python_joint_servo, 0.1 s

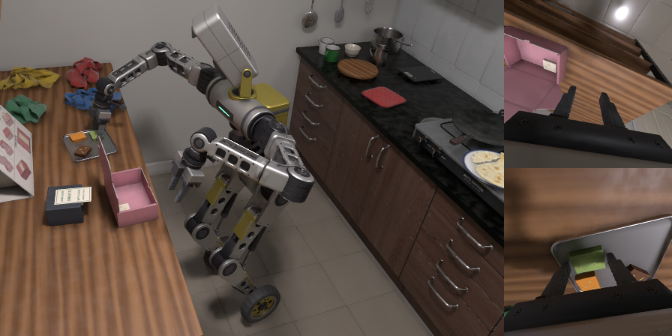R joints 104 80 -118 97 -95 60 -160, 452 -455 27, 29 0 -96, 3 100 1, 67. L joints 110 68 -90 123 -86 82 -126, 417 234 206, 36 -15 -92, 7 99 -14, 44. Torso joints 356. Base. Camera 875 1224 1141, -48 -64 -60, -84 54 8
right.servo_j([1.822, 1.403, -2.061, 1.696, -1.657, 1.044, -2.792])
right.gripper.move(0.067)
left.servo_j([1.922, 1.189, -1.566, 2.152, -1.501, 1.433, -2.200])
left.gripper.move(0.044)
torso.move(0.356)
base.move(0.000, 0.000, 0.000)

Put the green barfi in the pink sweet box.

right.servo_j([1.806, 1.400, -2.066, 1.692, -1.662, 1.022, -2.790])
